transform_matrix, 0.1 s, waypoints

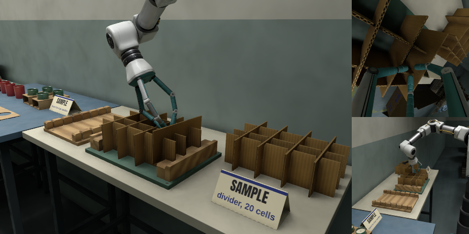R 504 -230 111, 3 -59 -80, 4 -80 59, 20, tips 0 -13 198, 16 9 199, -16 9 200. Camera -45 -766 380, 71 64 -30, 67 -74 1
matrix: 0.999 0.043 0.031 0.504 0.054 -0.803 -0.594 -0.230 -0.001 0.594 -0.804 0.111; gripper: 0.020; thumb: 0.000 -0.013 0.198; index: 0.016 0.009 0.199; middle: -0.016 0.009 0.200

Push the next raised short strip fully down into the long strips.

matrix: 0.998 0.044 0.033 0.504 0.055 -0.802 -0.595 -0.244 0.000 0.596 -0.803 0.141; gripper: 0.026; thumb: 0.000 -0.023 0.201; index: 0.016 0.008 0.200
